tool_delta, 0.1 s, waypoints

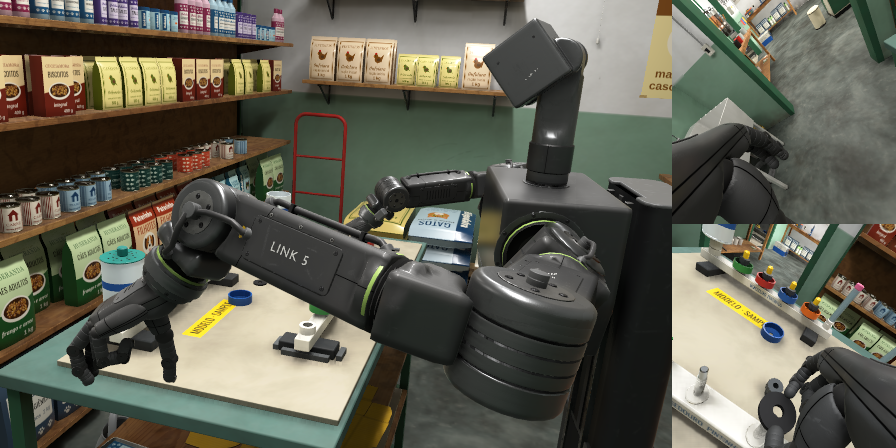R 41 476 1321, -5 98 -20, -97 0 26, 18, tips 14 18 91, 15 59 92, 5 38 54, -9 35 48, -18 35 44. L -202 333 553, 0 100 0, 100 0 5, 69, tips 13 2 105, 20 -80 105, 5 -80 105, -8 -33 55, -18 -33 50. Base. Camera 598, 1 28 96, 100 -5 0

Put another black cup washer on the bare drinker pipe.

R495501503500500500486t500503499i500495498m500500500r501499501l500499501 L500500500500500500499t500499500i500500500m500500500r500499499l500500500 B500500500
